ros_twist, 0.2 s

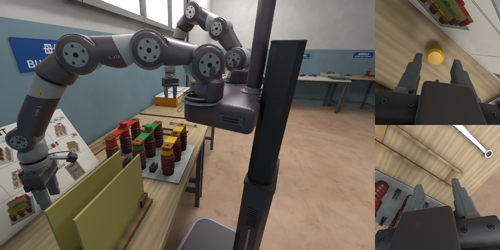R 466 -211 1081, 1 0 -100, -51 -86 -1, 47. L 425 529 911, 1 -1 -100, 71 -71 1, 50. Base. Camera -165 682 1351, 45 -80 -39, -87 -50 1

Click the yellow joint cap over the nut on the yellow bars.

right_twist: {linear: {x: 0.000, y: 0.000, z: 0.000}, angular: {x: 0.00, y: 0.00, z: 0.00}}
right_gripper: {position: 0.047}
left_twist: {linear: {x: -0.005, y: -0.003, z: -0.018}, angular: {x: 0.00, y: 0.00, z: 0.00}}
left_gripper: {position: 0.050}
cmd_vel: {linear: {x: 0.000, y: 0.000}, angular: {z: 0.00}}
